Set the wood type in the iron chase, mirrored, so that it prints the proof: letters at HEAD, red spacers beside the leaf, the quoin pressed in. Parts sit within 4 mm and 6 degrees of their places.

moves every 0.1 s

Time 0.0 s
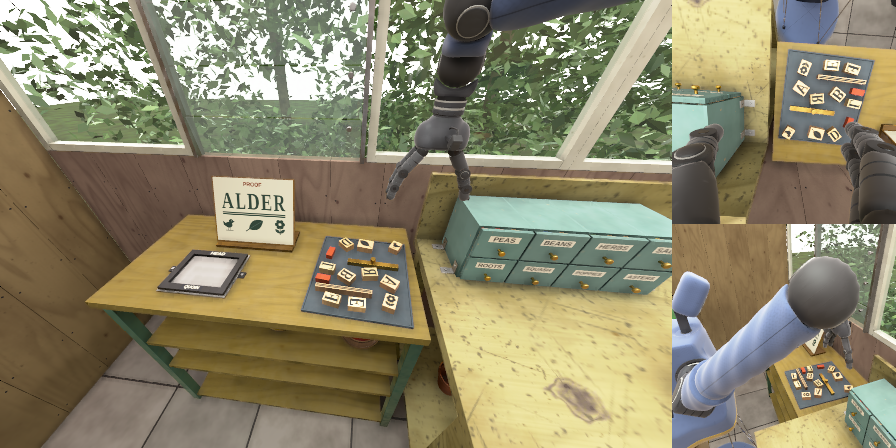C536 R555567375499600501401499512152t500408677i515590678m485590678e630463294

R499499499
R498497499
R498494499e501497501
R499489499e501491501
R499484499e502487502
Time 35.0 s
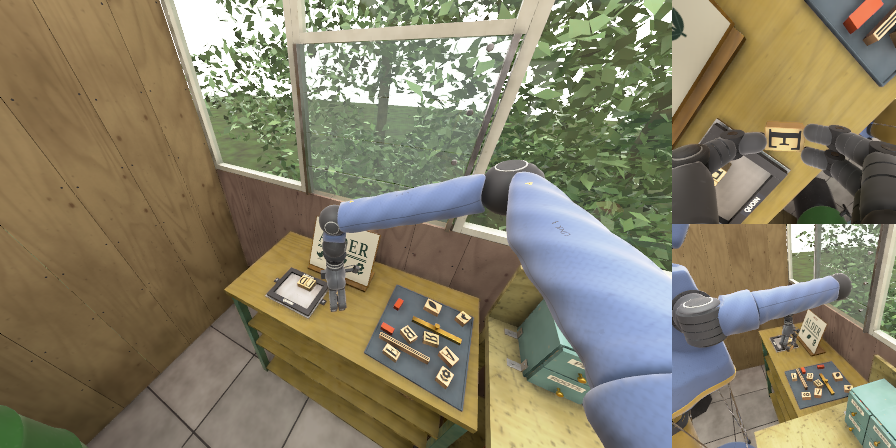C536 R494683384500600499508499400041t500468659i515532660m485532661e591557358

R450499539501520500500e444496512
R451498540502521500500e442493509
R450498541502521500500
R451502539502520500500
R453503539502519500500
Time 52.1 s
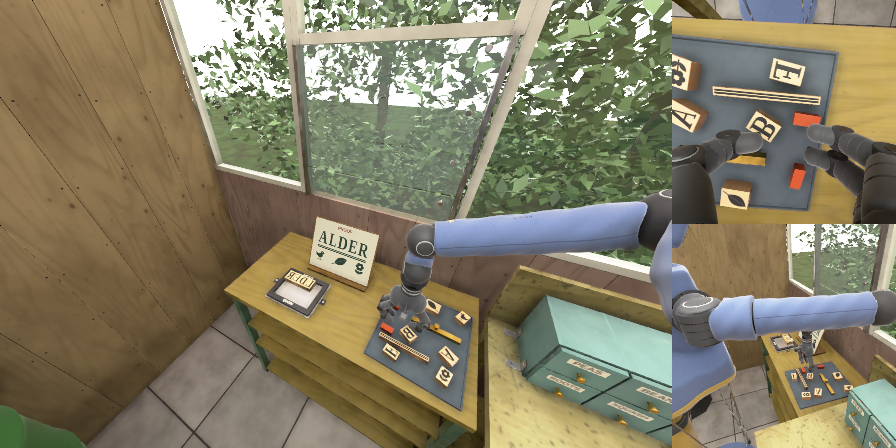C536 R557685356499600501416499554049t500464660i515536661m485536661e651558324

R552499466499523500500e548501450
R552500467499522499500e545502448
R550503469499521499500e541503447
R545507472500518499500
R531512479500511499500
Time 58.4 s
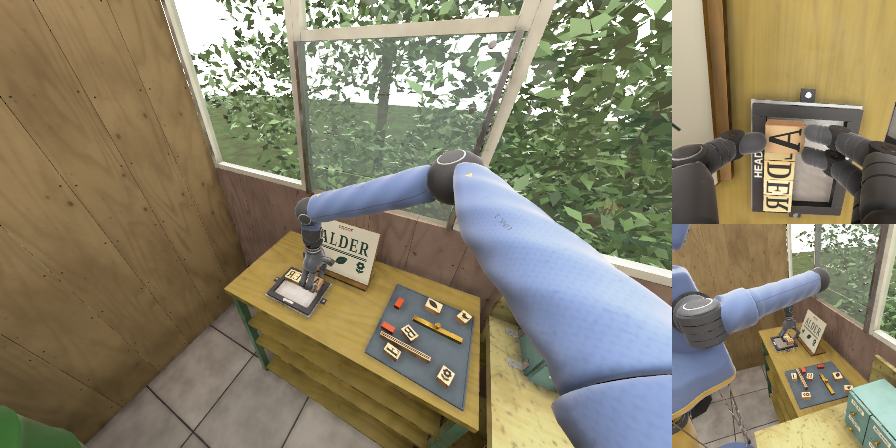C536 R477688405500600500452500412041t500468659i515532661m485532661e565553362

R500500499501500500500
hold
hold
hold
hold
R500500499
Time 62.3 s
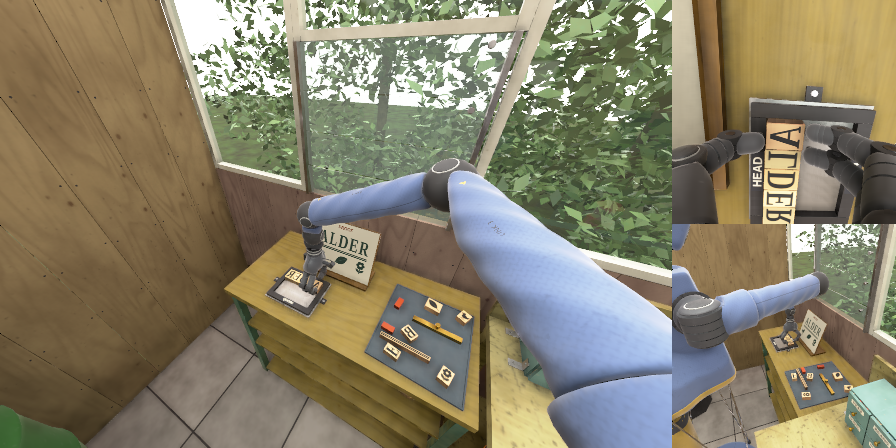C536 R477692407499600498453497412047t500465659i515535662m485535661e563558362

R519476494500490500500
R534477490500482500500i500500499m500500499e529473496
R547483488500477500500e537471494
R552490486500475500500
R555495487500475500500
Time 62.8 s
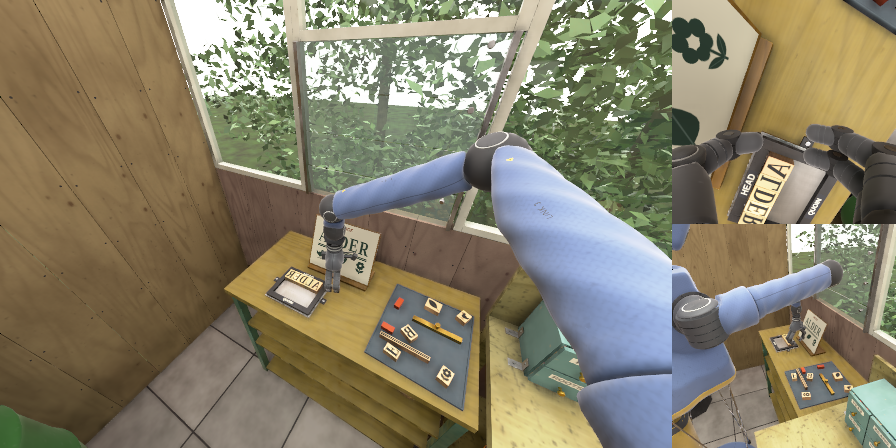C536 R499684401499600499490499401048t500464659i515535661m485535660e581543359

R555500485499475499500
R555499486499474499500e538483488
R554499486500474500500e539483486
R554498486500475500500e540484484
R555499485500475500500e538485483
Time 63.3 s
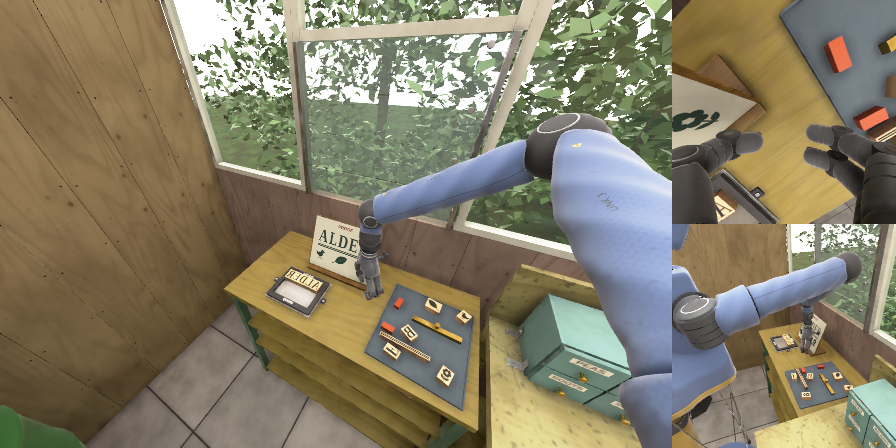C536 R530684394500600500538499408048t500464659i515535661m485535660e604533351

R555499486500474500500
R554500486500475500500
R550504486499476500500e548510478
R545507488499478500500e552529477
R532512491500486500500e541536482
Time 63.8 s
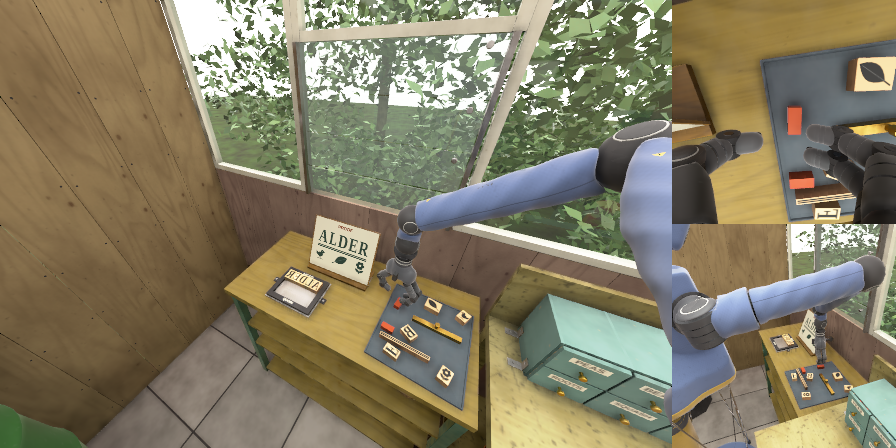C536 R558687387500600500574500433048t500464659i515535661m485535660e628534339

R517514495500493500500e525531489
R505509498e509520497
hold
hold
hold
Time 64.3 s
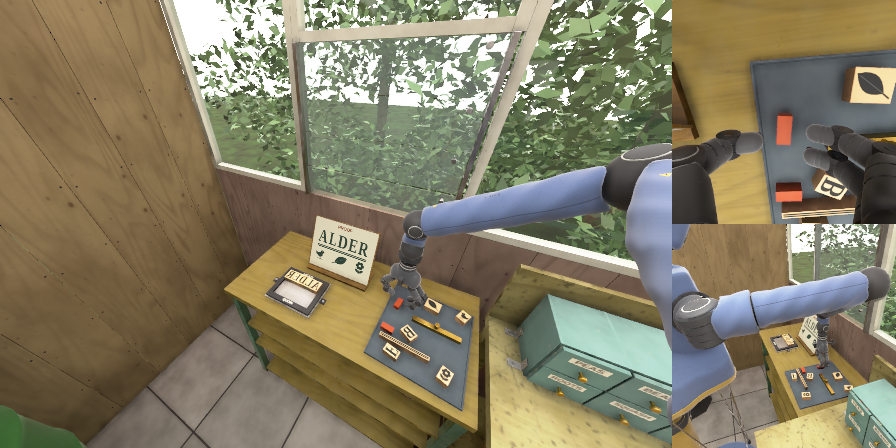C536 R561691386500600500577500436048t500464659i515535661m485535660e635543336

hold
hold
hold
R499498500
hold
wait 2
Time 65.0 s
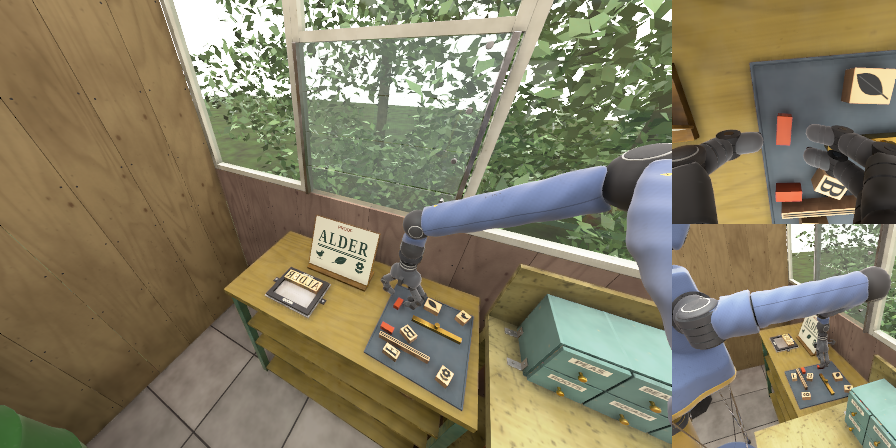C536 R561690387500600500577500436048t500464659i515535661m485535660e635542336

R499500499t500508499i500492499m500492499
R499502499t500511499i500488499m500488499
R498503499i500488500m500488500
R498503499t500504500i500495500m500495500
R499503499500499500500t500501500i500496500m500496500e503509499
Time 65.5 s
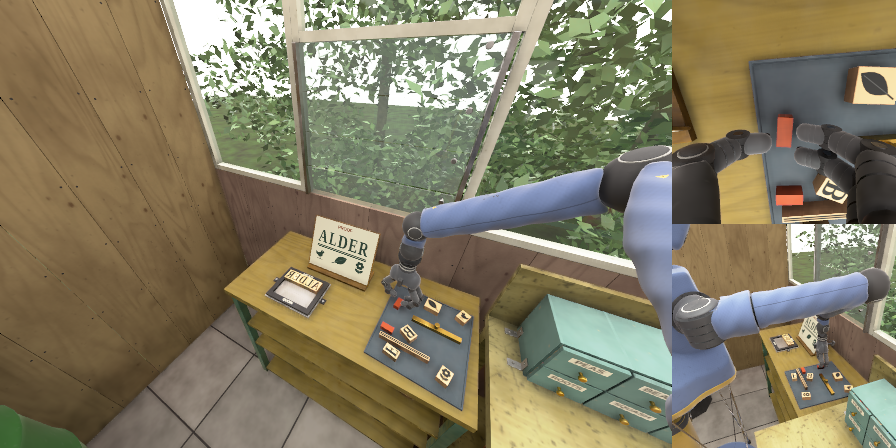C536 R560692387500600500577500436027t500474659i515523660m485523660e634544337

R499503499t500501500i500498500m500498500e505513498
R499503499t500502500e505515498
R499503499t500500499e505514498
R499505499t500502499i500497499m500497499e503512499
R499507499t500501500i500499500m500499500
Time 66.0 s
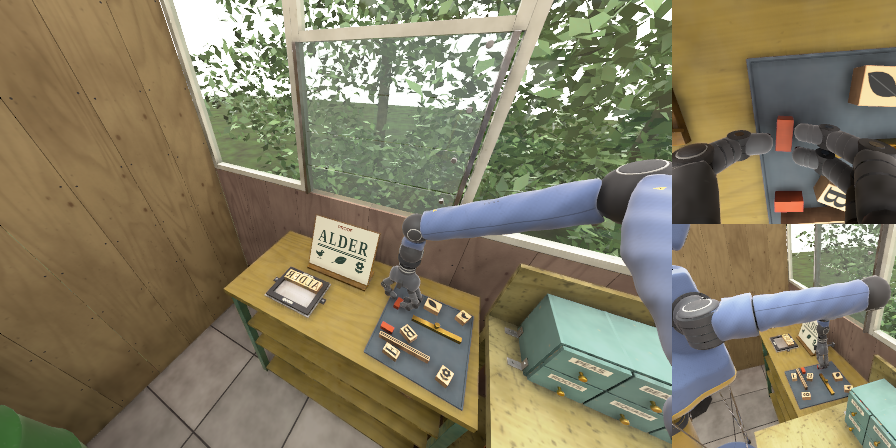C536 R560695387500600499577500436022t500476658i515521660m485521660e636549336

R499507499t500502499i500498499m500498499
R499504499t500501500i500501500m500501500
R499502499
Rt500500501
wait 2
Rt500505500i500496500m500496500
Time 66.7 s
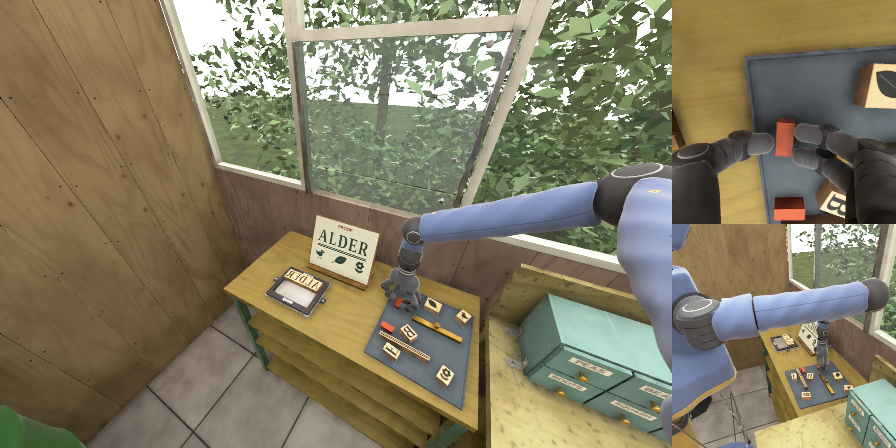C536 R560697387500600500577500436022t500477658i515521660m485521660e636551336

hold
Rt500505500i500495500m500496500
Rt500504500i500495500m500496500
Rt500500499i500499500m500499500
Rt500502498i500498499m500498499
Rt500504497i500497498m500497498
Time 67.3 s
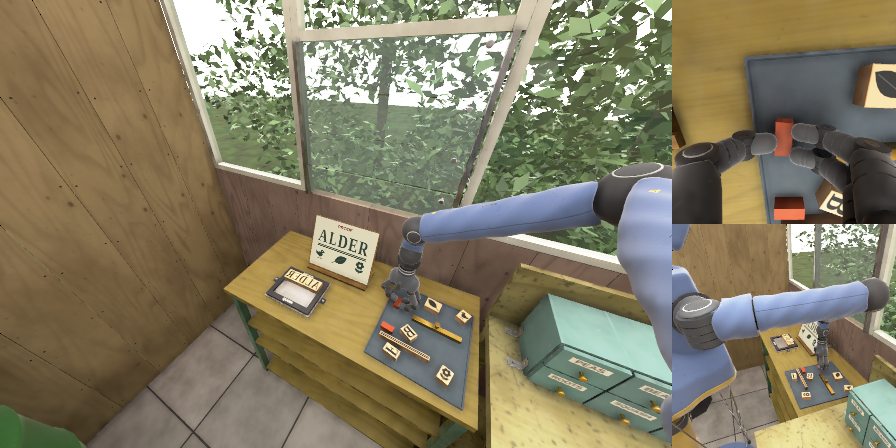C536 R560697387500600500577500436015t500480659i515517660m485518660e636551336

hold
Rt500505497i500496498m500496498
hold
R499493499
R499483499
R490473500
R474467503501499500500
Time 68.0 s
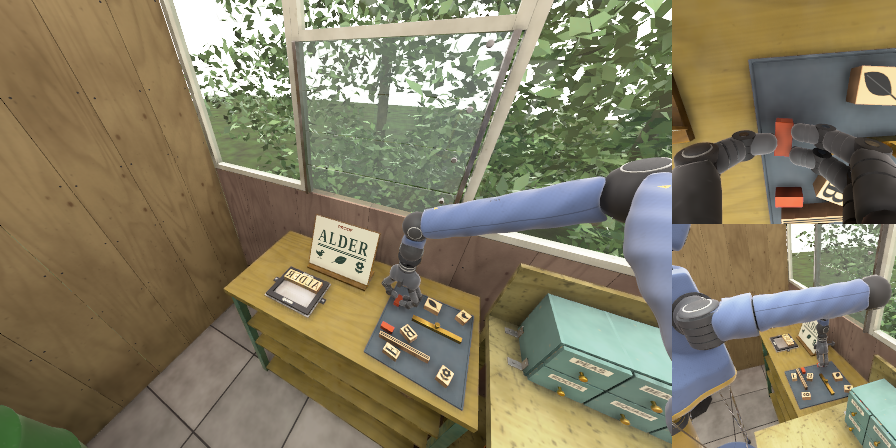C536 R559691387499600500577500436015t500480659i515518660m485518660e636547336

R458472505500498499500
R446483507500497499500e461493524
R439492508500497500500e455498526
R439497508500497500500
R439499507500497500500
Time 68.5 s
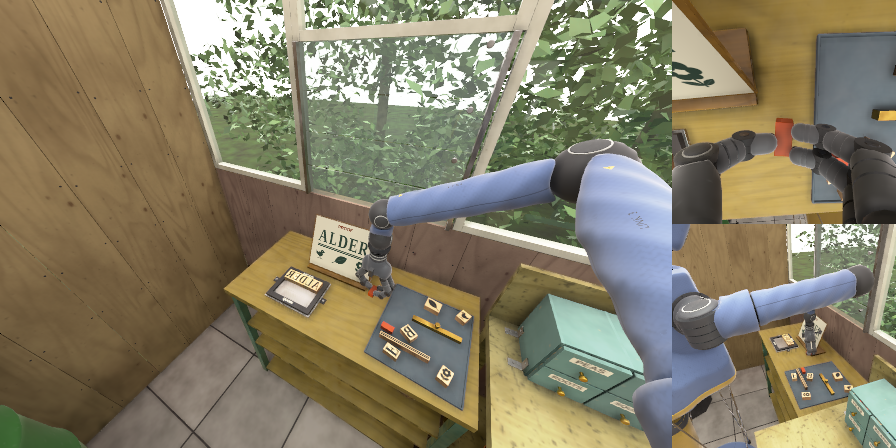C536 R531683391500600500580500440015t500480659i515518660m485518660e616544348

R438498507500497500500
R439498507500497500500e447507520
R439499508501497500500e448505517
R438499508501497501500e449505514
R439499507501497500500
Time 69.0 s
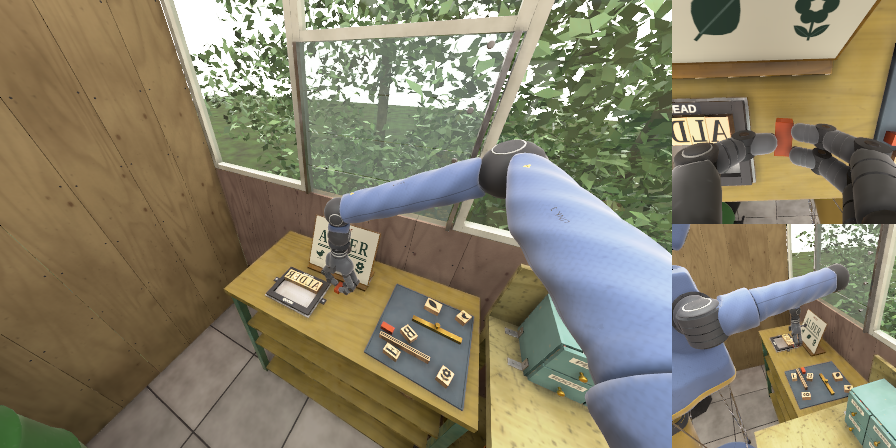C536 R497683395500600500584500445015t500480659i515518660m485518660e586547359

R439498508501498500500
R438498507501498501500
R438499507501497501500
R439500507501497500500
R441502507500497500500
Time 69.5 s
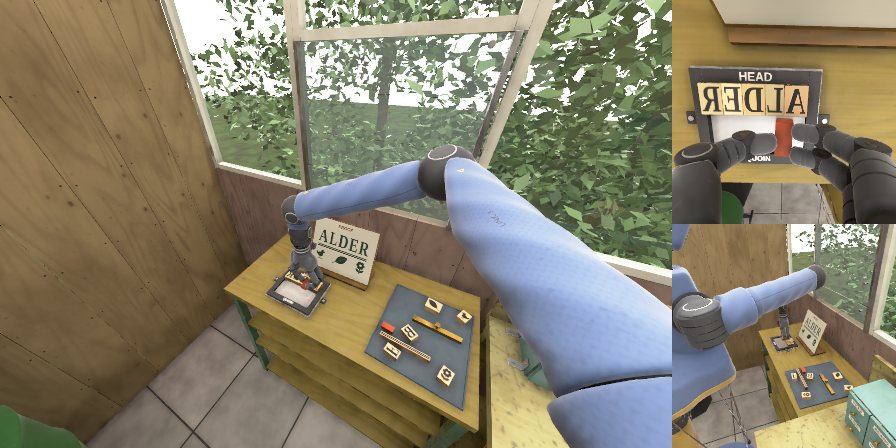C536 R464683400500600500586500449015t500480659i515518660m485518660e555551362

R444505507501497500500
R455509505
R471514503501499501500
R486512502
R496505500
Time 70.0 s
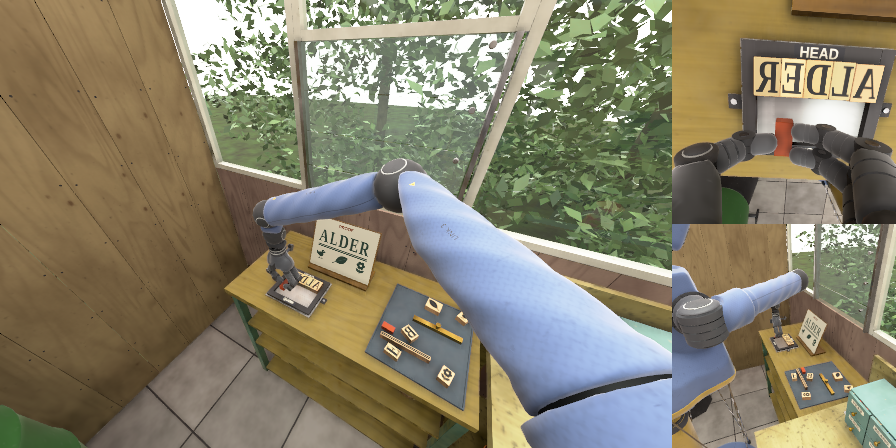C536 R444689403500600500588500452015t500480659i515518660m485518660e535558361

hold
hold
hold
hold
hold
R501499499
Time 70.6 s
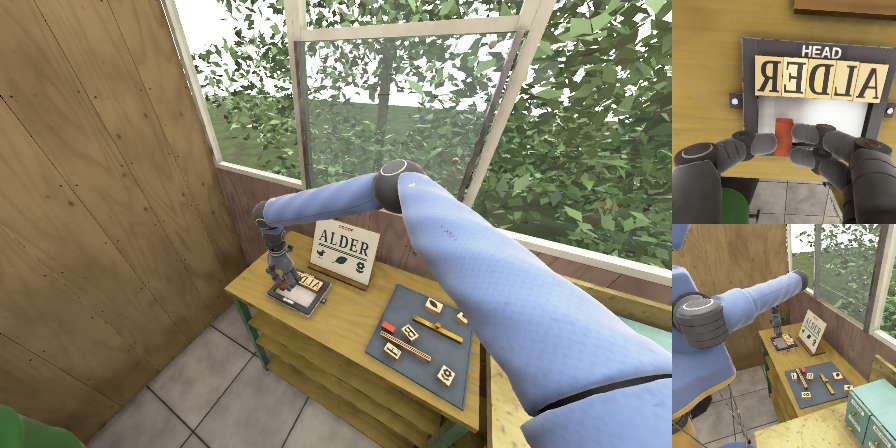C536 R444689403499600500588501452015t500480659i515518660m485518660e535558361

hold
hold
R500499499
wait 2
R499501498501500499500
R499502498502500498500
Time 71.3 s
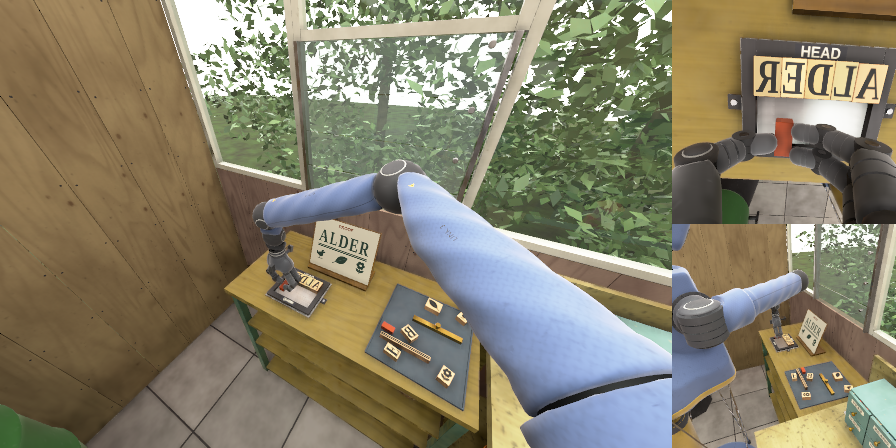C536 R444690403500600501588500452015t500480659i515518660m485518660e534558361

R499503498
R499504499
R500505499
R500504499
R500503499
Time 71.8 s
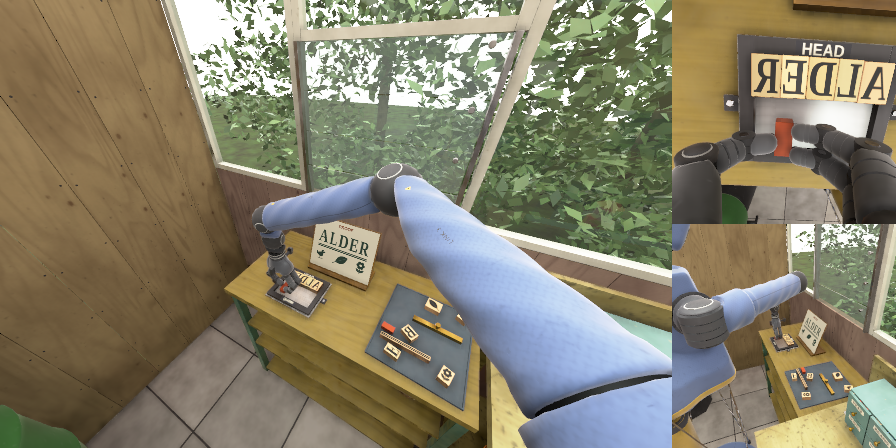C536 R444692403501600502588500452015t500480659i515518660m485518660e533559361

R500504499
R500504499
R499504499
R500504499
R500504499
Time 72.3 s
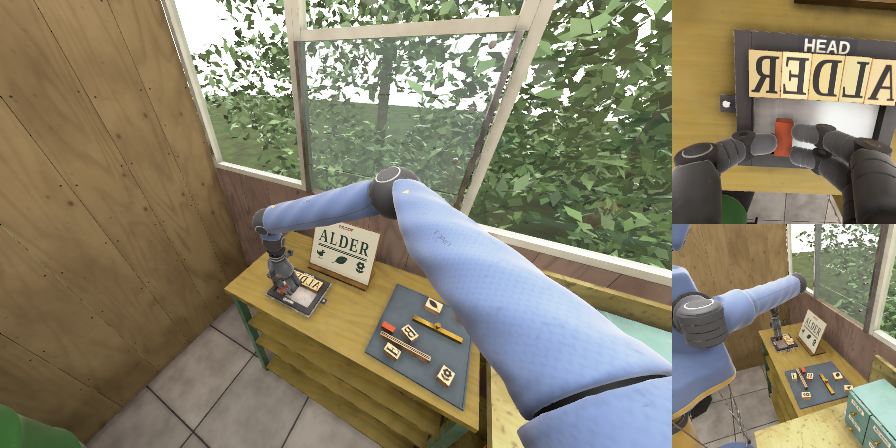C536 R444695403501600502588500452015t500480659i515518660m485518660e532561361

R499503498
R498502496
hold
hold
hold
R500498499t500502499i500498499m500498499
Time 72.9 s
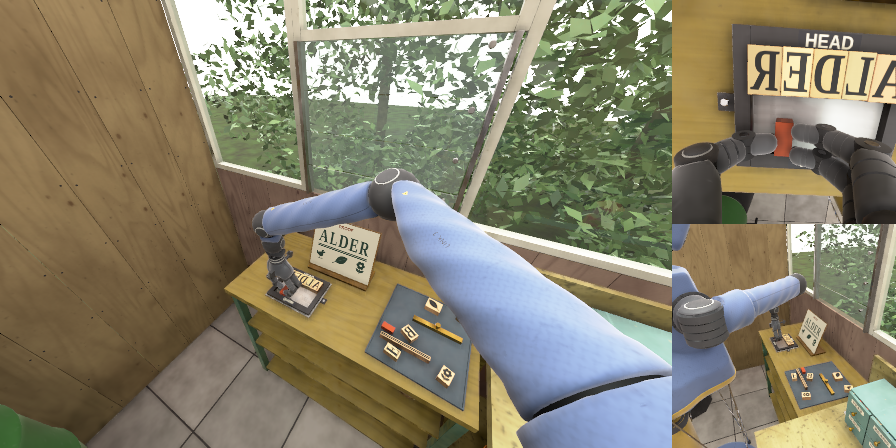C536 R443696402501600502588500452015t500480659i515518660m485518660e532562361

Rt500499500i500499500m500499500e498499499
R500497499t500498500i500502500m500502500
R500495498t500497500i500503500m500503500
R501487498t500497500i500504500m500504500
R506478497500503500500i500503500m500503500
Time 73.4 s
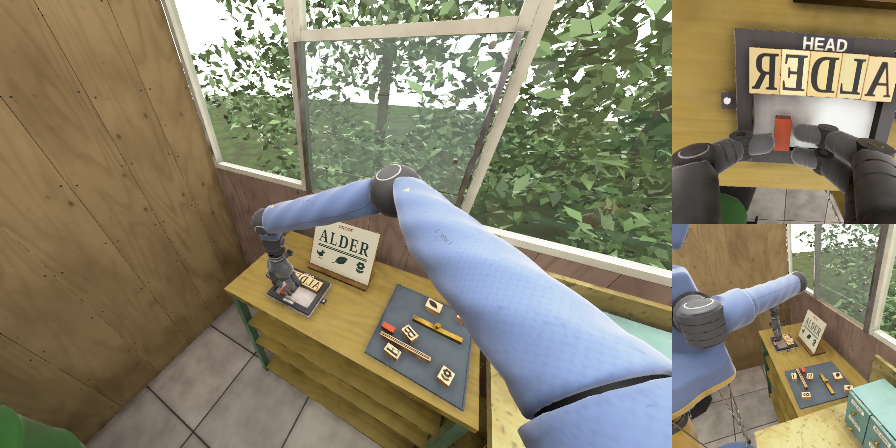C536 R444693402501600502587500452021t500477659i515520660m485520660e533560361

R521474491500511499500
R538475484499520498500
R551482480498525498500
R557491478497527498500e555497503
R559497477496528498500e551489500
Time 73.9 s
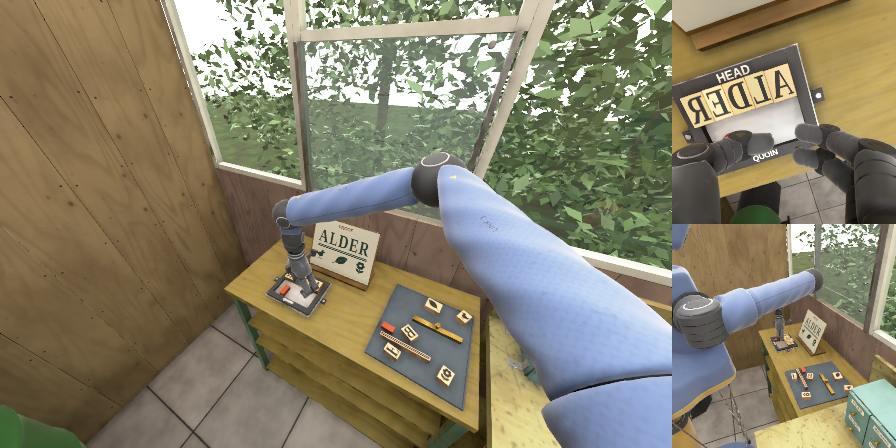C536 R468684393504600499560497420022t500477659i515521660m485522660e556554363

R558498477496528498500e554491498
R558499476496528498500e557503495
R559500476496528499500e562509492
R559500476496528499500
R558499477496528499500
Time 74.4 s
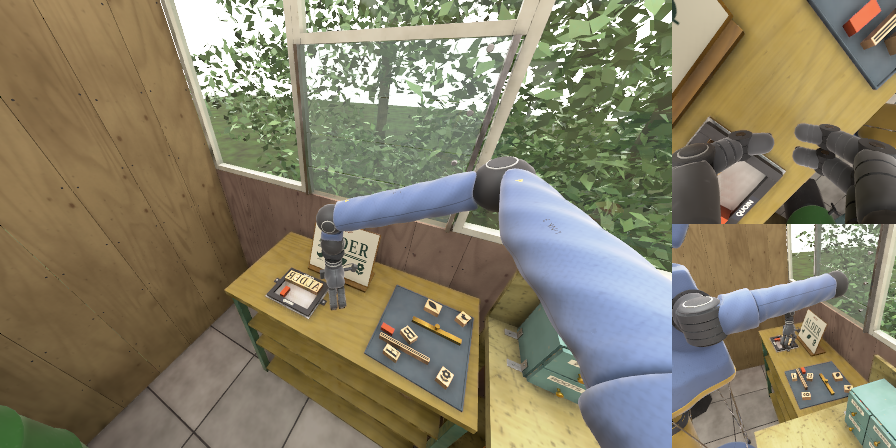C536 R500685380502600491511491401022t500477659i515522660m485522660e589555358

R558501476496527500500
R558499476497527500500
R558500476497528500500e566507472
R557500477496527501500
R554503478496526501500
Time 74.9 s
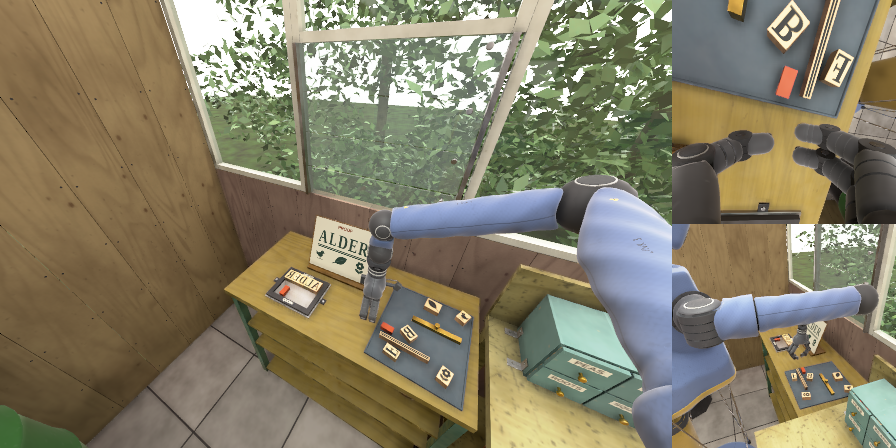C536 R532685367494599486460485409022t500477659i515522660m485522660e626559343

R549507480497523501500
R534513485498515500500
R519515491499508500500
R507509496
hold
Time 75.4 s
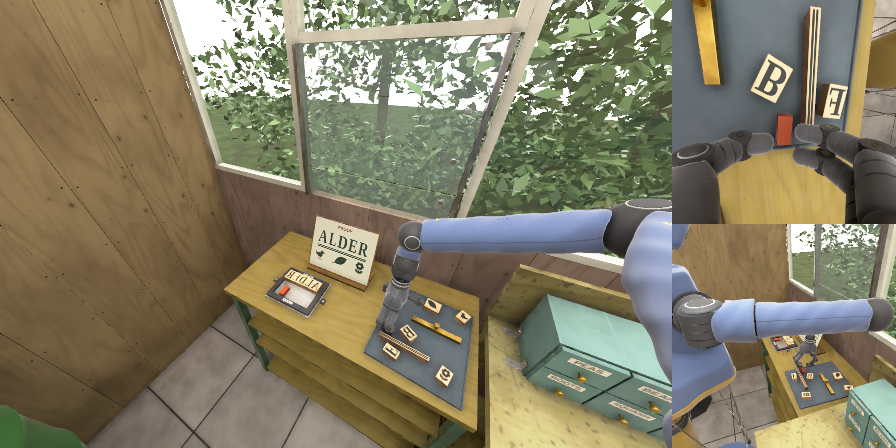C536 R545691362490598486443482420022t500477659i515522660m485522660e643566331

hold
hold
hold
Re499499501
R498499499
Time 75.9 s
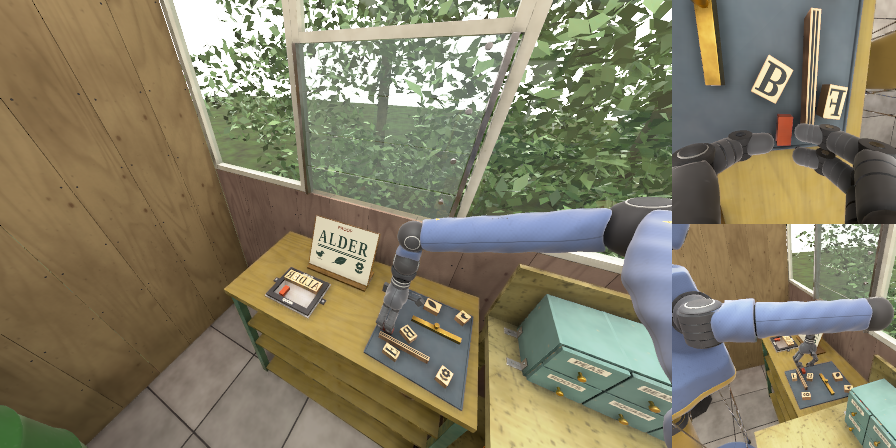C536 R545691362490598486443483420022t500477659i515522660m485522660e643565331

hold
hold
hold
R499496499501514499500t500497500i500504500m500504500
R499493498503529497500t500488500i500512500m500512500
R499492497503534497500e512503490
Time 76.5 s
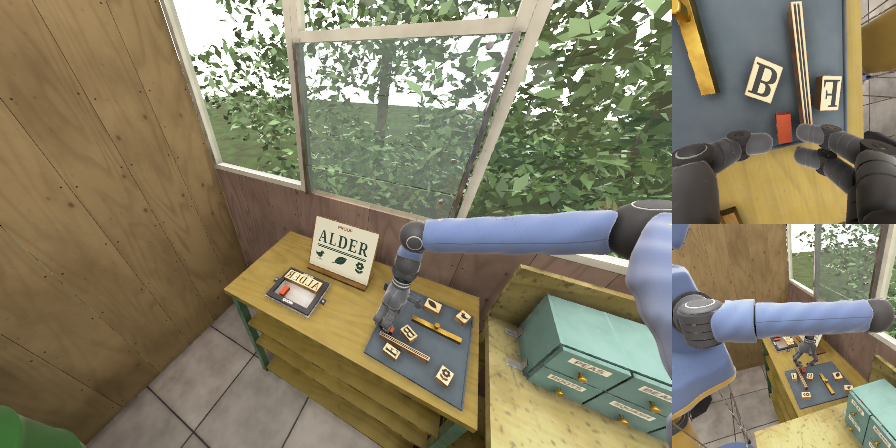C536 R545690362489599490427485434030t500473659i515525660m485525660e646566329

R499493498502534497500e508503493
R498493498502535496500e503503497
R497494498502535496500e502503498
R497499497501535496500e498506501
R497502496500535496500
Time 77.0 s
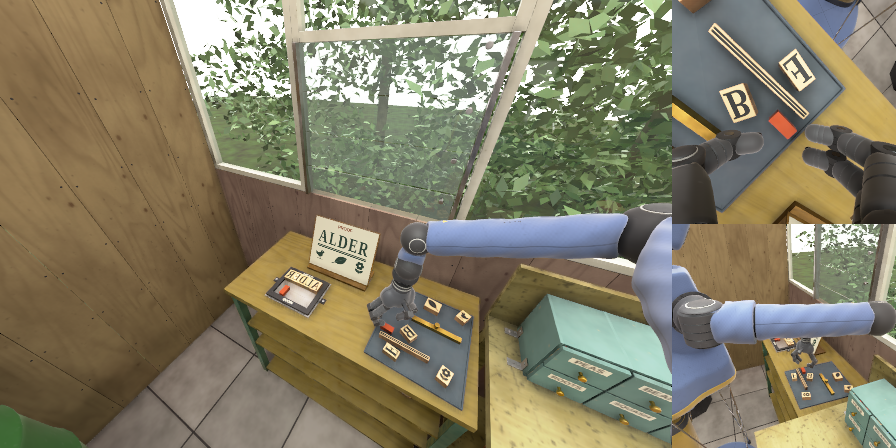C536 R545687361492600499401492494046t500465659i515533660m485533660e647567328

R497503497500534496500e492505506
R499504499500534496500e488491510
R499504499499534496500e489490510
R499504499499531497500e490500507
R499503498499519498500
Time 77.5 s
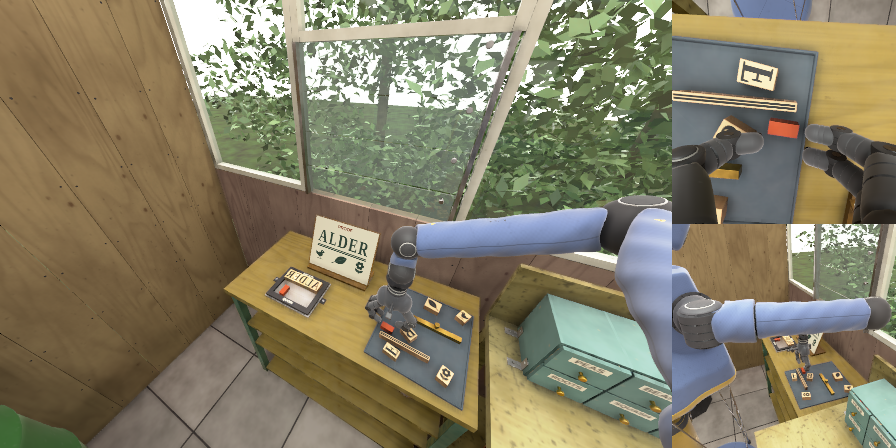C536 R544690361499600500416499554046t500465659i515533660m485533660e641565333

hold
hold
hold
R498505499
R498512499
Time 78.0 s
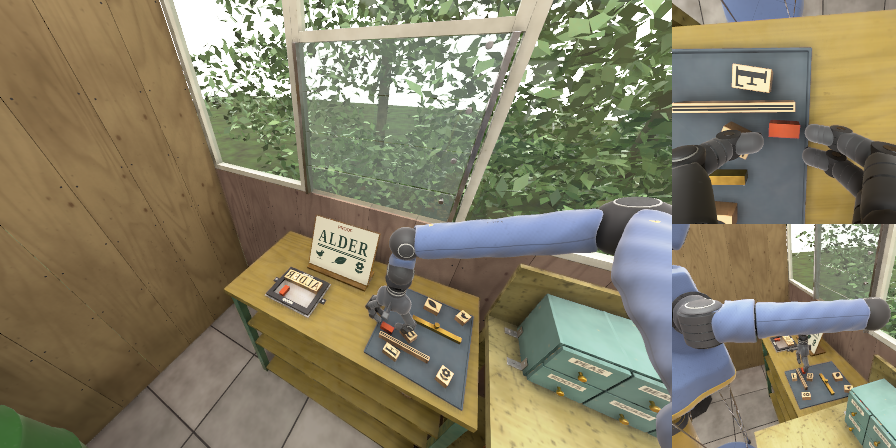C536 R544691361500600500419500559046t500465659i515533660m485533660e641567333

R499513499
R500510499
R499507499
R499505499
hold
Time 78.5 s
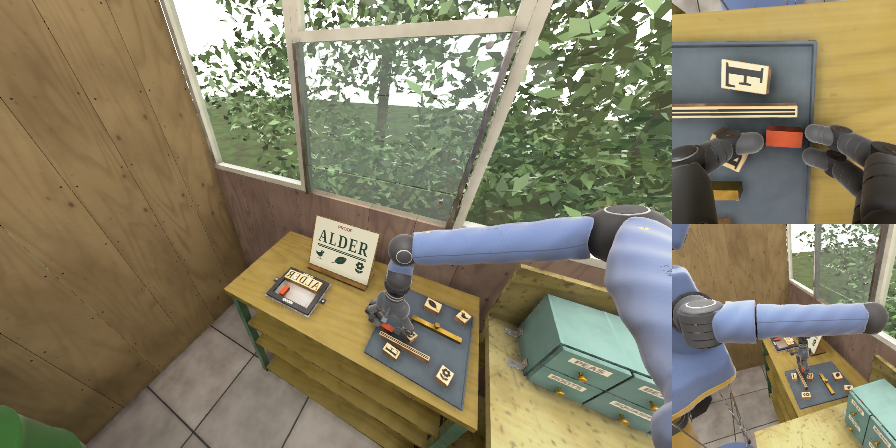C536 R544697361500600500419500559046t500465659i515533660m485533660e640571333

hold
hold
Rt500504500i500495500m500495500
hold
Ri500495500m500495500
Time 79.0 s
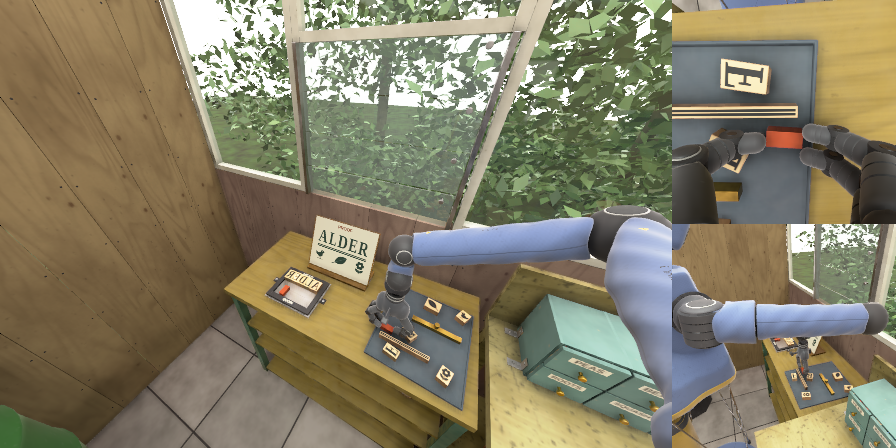C536 R544697361500600500419500559039t500468659i515530660m485530660e640571333

Rt500505500i500495500m500495500
Rt500505500i500495500m500495500
Rt500501499i500499499m500499499
Rt500503498i500498498m500498498
Rt500505497i500496498m500496498
hold
Rt500506498
R498493499
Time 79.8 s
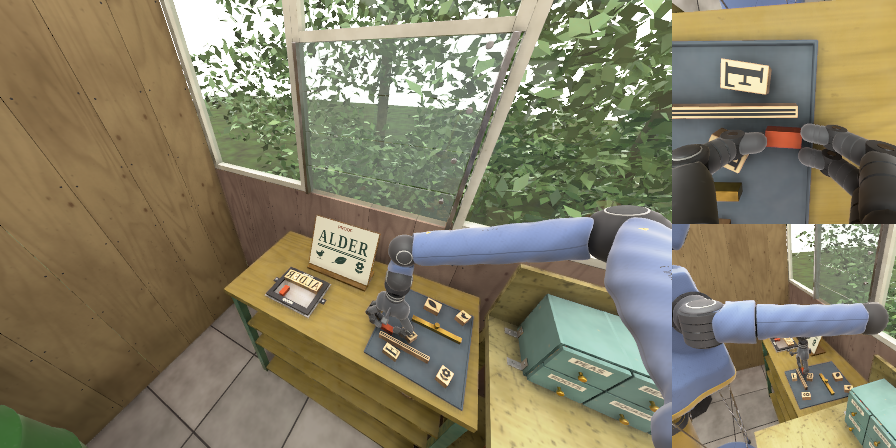C536 R544697361500600500419500559038t500468659i515529660m485529660e640571333

R498484499i500495498
R491474502500495500500
R478469508500486499500e484478514
R463473514500477499500e467480524
R450483518499471499500e456488529
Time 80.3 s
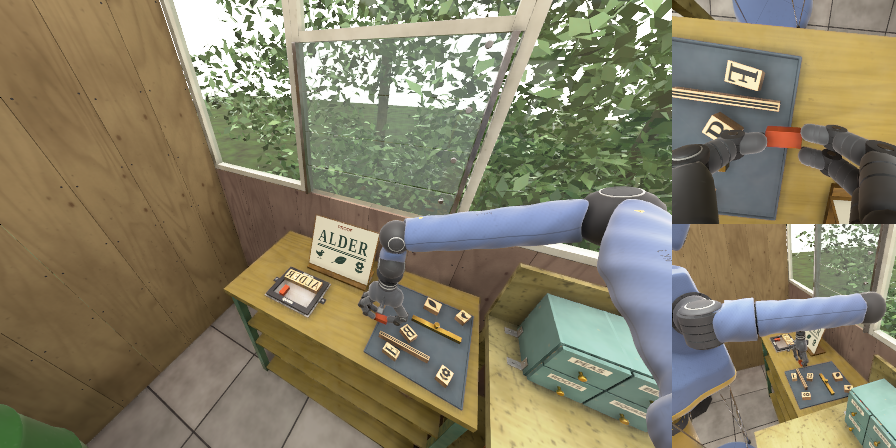C536 R535685364500600500409500541038t500469659i515529660m485529660e632563339

R444492521499468500500
R444497521500467500500e448495527
R444497521501467500500
R444498520501468500500
R443499520500468501500e445495519
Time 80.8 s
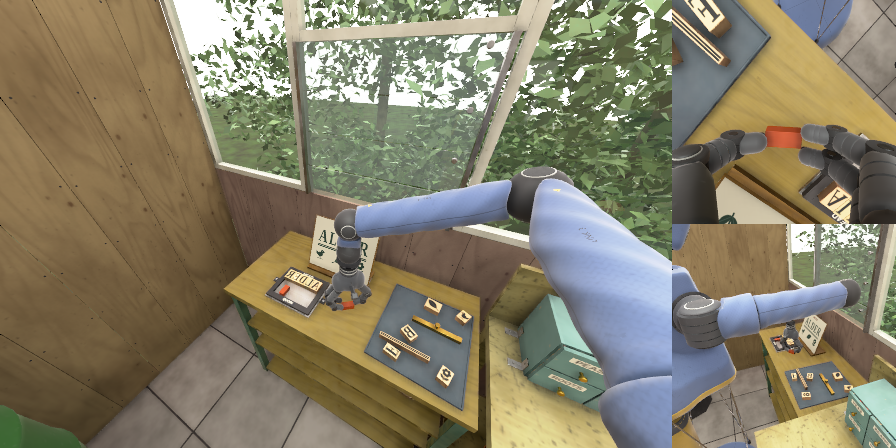C536 R505683376501600500402501480038t500469659i515529660m485529660e603559354

R443499520500467501500e445492517
R444499521501467501500
R444499520501468500500
R445502519501469500500
R448505519501470501500e444497505
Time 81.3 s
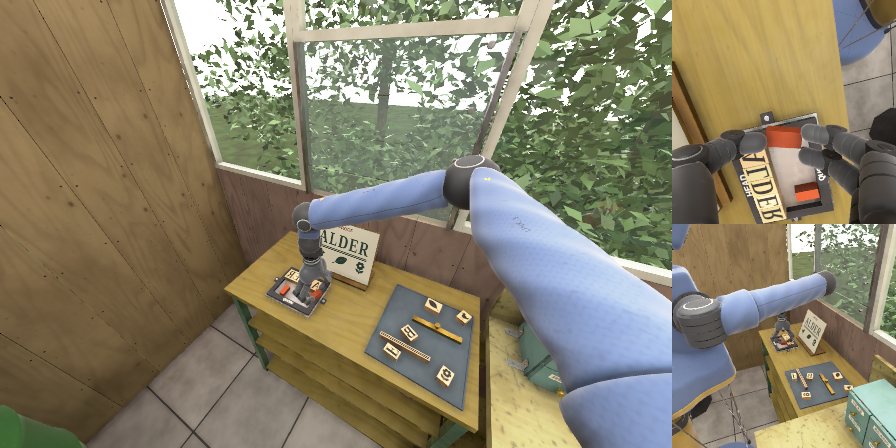C536 R475684388501600500432500427038t500469659i515529660m485529660e570556362

R459510515500476501500
R474513509501486501500
R488511504501494501500
R497505501
R500500499501500500500
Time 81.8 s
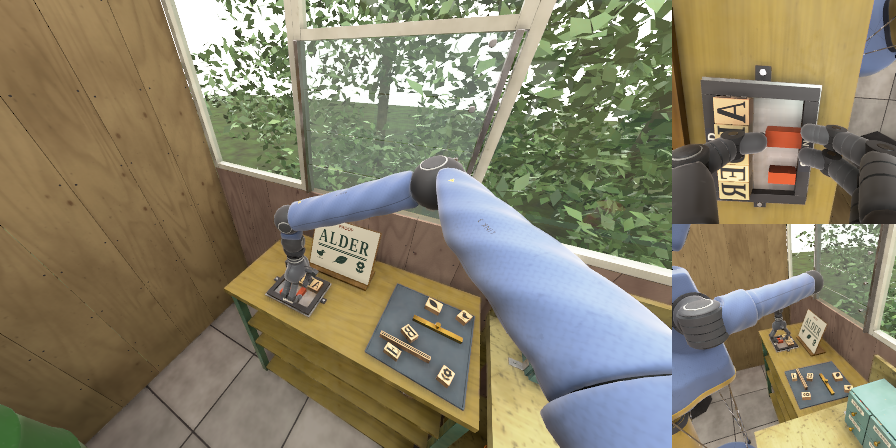C536 R462688393500600499453499412038t500469659i515529660m485529660e556556362

hold
hold
R499500499
R500502498
R500503498
